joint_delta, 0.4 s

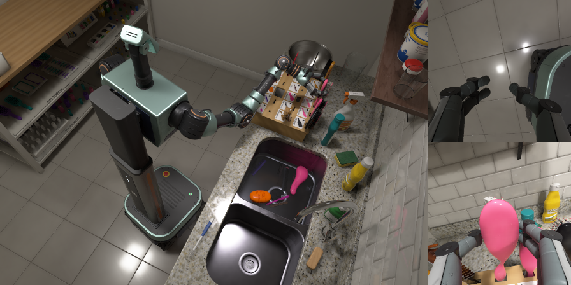R joints 54 8 69 -64 -84 153, 679 -524 1161, 22 -94 -24, -97 -19 -16, 38, tips 0 -27 145, 12 27 146, -12 28 146. L joints -13 8 33 0 -16 90, 132 352 386, 7 13 -99, -2 -99 -13, 32, tips 0 25 145, 12 -24 147, -12 -23 146. Torso joints 687. Base. Camera -447 -728 2193, 44 33 -84, 64 -77 4

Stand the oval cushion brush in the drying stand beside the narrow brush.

R509496474493503499485t500521492i500483495m500484495 L500500499502501498501t500500500i500501500m500499500 B500500500
